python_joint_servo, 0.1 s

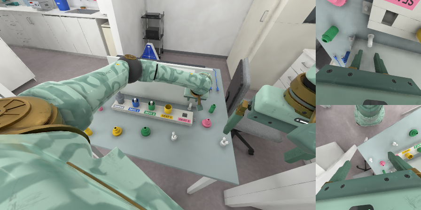R joints 125 23 -97 117 146 -99 114, 344 -48 330, 0 0 -100, -12 99 0, 110. L joints 83 27 -97 77 78 -84 110, 620 196 90, 41 20 -89, -43 90 0, 34. Torso joints 361. Base. Head 39 48. Camera 120 50 576, 52 42 -74, 63 -78 0
right.servo_j([2.185, 0.397, -1.698, 2.037, 2.556, -1.725, 1.990])
right.gripper.move(0.110)
left.servo_j([1.452, 0.463, -1.696, 1.339, 1.360, -1.472, 1.928])
left.gripper.move(0.034)
torso.move(0.361)
base.move(0.000, 0.000, 0.000)
head.move(0.676, 0.839)

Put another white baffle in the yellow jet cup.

left.servo_j([1.449, 0.466, -1.697, 1.339, 1.355, -1.466, 1.923])
